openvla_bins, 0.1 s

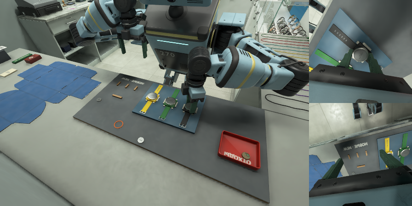R -98 -239 681, 5 70 71, 89 29 -35, 110. L 153 11 603, 5 70 71, 8 71 -70, 46. Base. Camera 493, -5 -70 -71

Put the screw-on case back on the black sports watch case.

128 128 128 128 128 128 255 128 128 128 128 129 129 140 128 128 128
